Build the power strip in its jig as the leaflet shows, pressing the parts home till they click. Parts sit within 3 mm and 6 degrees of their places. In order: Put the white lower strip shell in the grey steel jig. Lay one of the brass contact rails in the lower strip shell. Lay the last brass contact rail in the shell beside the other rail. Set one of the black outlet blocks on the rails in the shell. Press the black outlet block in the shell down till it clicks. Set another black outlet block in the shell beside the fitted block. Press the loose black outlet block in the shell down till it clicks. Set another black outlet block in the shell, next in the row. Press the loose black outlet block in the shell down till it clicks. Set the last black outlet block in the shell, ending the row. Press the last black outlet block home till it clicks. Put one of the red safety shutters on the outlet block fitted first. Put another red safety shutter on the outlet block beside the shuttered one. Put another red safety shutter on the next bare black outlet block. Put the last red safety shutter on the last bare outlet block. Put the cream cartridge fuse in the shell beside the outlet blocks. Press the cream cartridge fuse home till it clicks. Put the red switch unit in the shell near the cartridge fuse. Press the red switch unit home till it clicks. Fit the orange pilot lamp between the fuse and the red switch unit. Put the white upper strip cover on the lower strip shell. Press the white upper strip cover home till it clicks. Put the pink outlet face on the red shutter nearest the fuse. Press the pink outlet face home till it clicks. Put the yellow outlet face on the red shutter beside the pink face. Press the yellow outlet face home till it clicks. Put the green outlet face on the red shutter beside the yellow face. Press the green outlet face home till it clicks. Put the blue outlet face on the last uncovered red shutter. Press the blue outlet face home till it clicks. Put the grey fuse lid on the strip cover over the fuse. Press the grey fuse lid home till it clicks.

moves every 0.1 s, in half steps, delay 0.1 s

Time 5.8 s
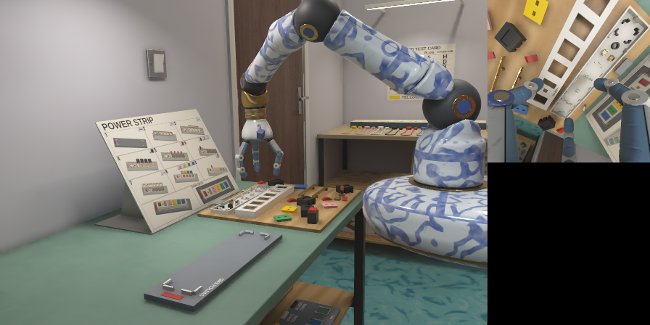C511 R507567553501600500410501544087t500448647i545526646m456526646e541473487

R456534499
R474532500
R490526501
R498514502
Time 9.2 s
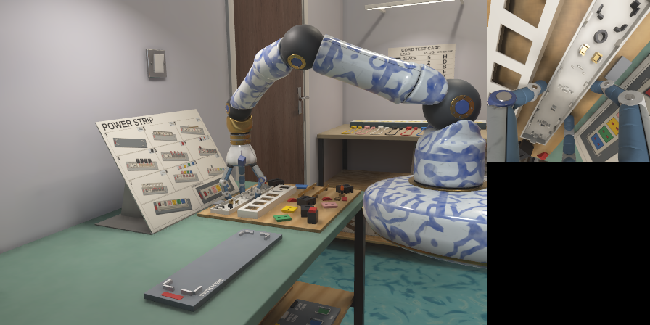C511 R497583554500600500412500547071t500454646i537522646m465522646e534486491

Rt500516497i489490498m511489496
R500498500t500513498i501492500m500491499
R500486500t500510498i506493500m496493499
R500474500t500508499i506495501m495494500
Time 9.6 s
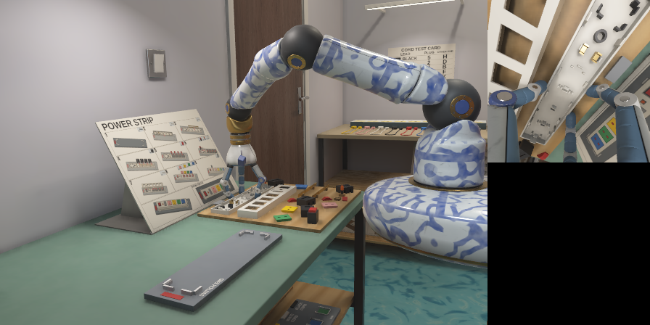C511 R497583554500600500412500547063t500454646i530521646m471521645e534486491

R500460500t500509498i505494500
R500452500t500513498i501491500m498491499
R500454500t500517497i499490499m501489499
R500466500i498489498m501488498e504488494
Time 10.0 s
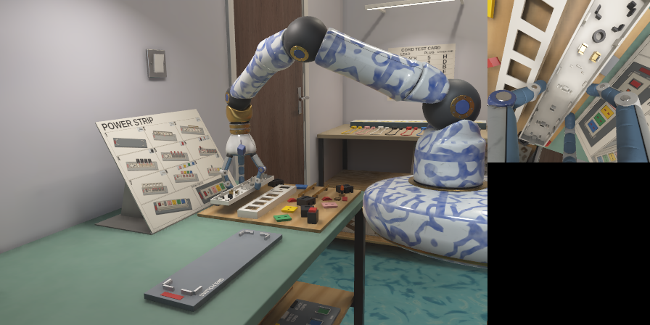C511 R497575554500600500412500547064t500453646i531521646m469520645e536482490

R500480500t500516497i499489498e500496496
hold
Ri500488499
hold
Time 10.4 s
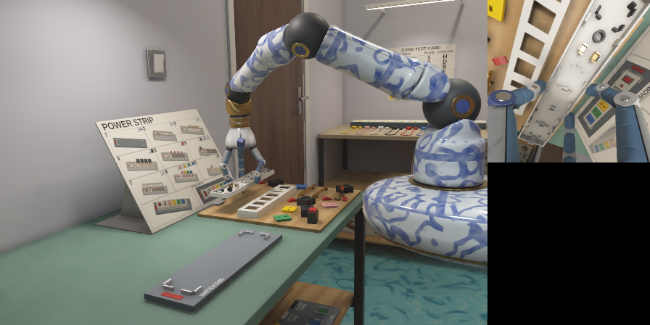C511 R497571554500600500412500547064t500453646i531520646m470519645e537480489

R500498498
R501492488t500519496i498487497m501488498
R502488470m502487498
R504488442i498486497
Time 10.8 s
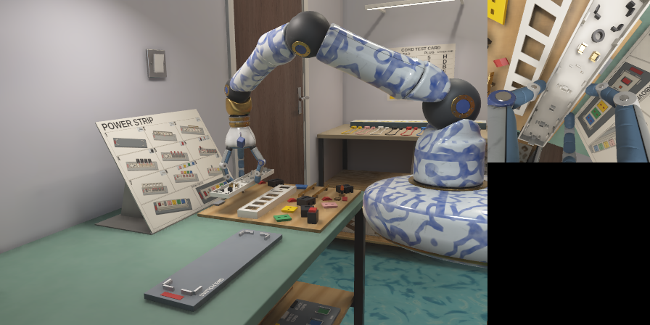C511 R497570552500600500412500547063t500453646i531519646m470519645e537479489

R505488416
R506492402498500500500t500520496e520470427
R504494396t500521495i497486497m502486497e523474425
R504496396498500500500t500522495e526476429
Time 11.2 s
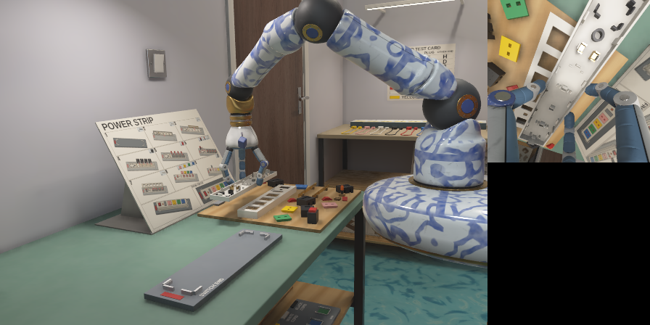C511 R498569534499600500412500547063t500452646i531519645m470519645e541473476

R504496394m503486497e532476432
R506496396e534480436
R506496396498498498500e534482440
R504496396e536484442
